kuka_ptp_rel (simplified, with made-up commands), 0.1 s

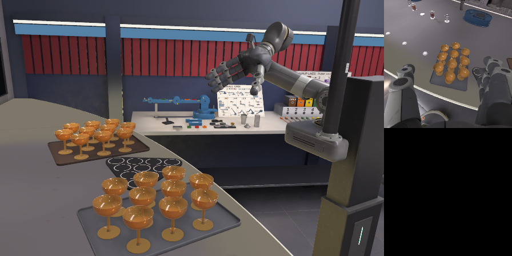R joints -11 78 127 132 108 -84 -15, 55 520 424, -19 80 -57, 97 23 0, 152, tips 0 -92 176, 30 90 178, 0 90 178, -30 90 178. Torso joints 905. Base. Camera -777 1115 575, 84 -45 -29, -46 -88 3

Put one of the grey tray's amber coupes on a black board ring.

PTP_REL {A1 -0.04, A2 -0.65, A3 0.48, A4 -0.67, A5 0.79, A6 -0.03, A7 -0.25}
SET_torso({t1 -11.4})
